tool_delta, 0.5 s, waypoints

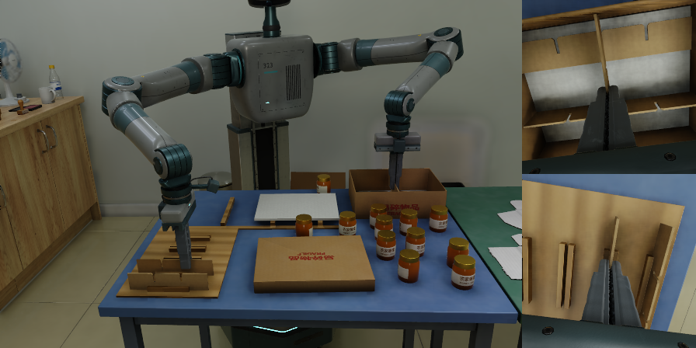R -212 567 945, 0 100 0, -9 0 -100, 2. L 390 540 1304, 0 100 1, 100 0 -9, 2. Base. Camera 603, -2 35 94, 100 5 0

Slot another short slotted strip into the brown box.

R500500500500500500498 L500499513500500499498 B500500500
